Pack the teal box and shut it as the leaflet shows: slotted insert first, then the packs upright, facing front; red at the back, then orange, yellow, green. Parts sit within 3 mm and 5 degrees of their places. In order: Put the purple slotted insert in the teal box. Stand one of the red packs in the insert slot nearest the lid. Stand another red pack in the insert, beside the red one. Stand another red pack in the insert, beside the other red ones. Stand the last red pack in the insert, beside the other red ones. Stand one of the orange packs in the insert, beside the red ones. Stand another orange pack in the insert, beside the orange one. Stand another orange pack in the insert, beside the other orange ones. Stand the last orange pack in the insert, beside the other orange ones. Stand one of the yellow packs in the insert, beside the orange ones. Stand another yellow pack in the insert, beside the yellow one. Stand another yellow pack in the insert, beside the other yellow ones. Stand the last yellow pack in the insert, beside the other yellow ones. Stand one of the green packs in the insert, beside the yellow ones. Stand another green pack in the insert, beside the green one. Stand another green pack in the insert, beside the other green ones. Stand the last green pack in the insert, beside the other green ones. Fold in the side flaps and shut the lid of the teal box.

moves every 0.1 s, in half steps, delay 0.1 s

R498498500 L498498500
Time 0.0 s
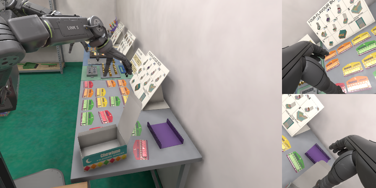C529 R480570417500600500589500546081t513490603i518589604m503590605r489590602l476588586e424525339 L411578512500600500412500453081t513510603i518411604m503410605r489410602l476412586e319525526

hold
L495496506500498498500
L488494515500494498500
L481490524498490496500e476506499
L476486536497486494500e466506498
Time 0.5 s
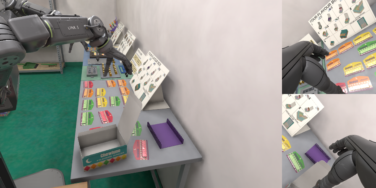C529 R480570417500600500589500546081t513490603i518589604m503590605r489590602l476588586e424525339 L410577515501600500413501451081t513510603i518411604m503410605r489410602l476412586e316526526

L469484545497484492500e456510497
L462482552495480491500e448516498
L455484557493478489500e442526499
L451486561489476487500e436534501
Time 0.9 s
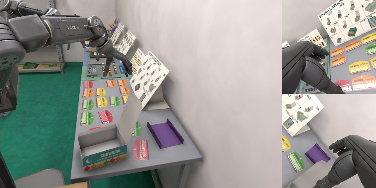C529 R480570417500600500589500546081t513490603i518589604m503590605r489590602l476588586e424525339 L405575522506600497418503442081t513510603i518411604m503410605r489410602l476412586e310528526

L447490560487476487500e433544503
L445496558483476486500e435552503
L446504550482478484500e437562505
R498500498 L453512543478480483500
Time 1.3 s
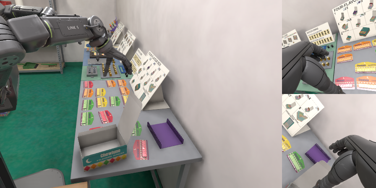C529 R480570417500600500589500546081t513490603i518589604m503590605r489590602l476588586e424525339 L396574533516598489428505431081t513510603i518411604m503410605r489410602l476412586e297536526

L462520532476486483500
R498500498 L476526519474490485500e470584519
L489530505474496485500e485592524
L507532491475502487500e503592530
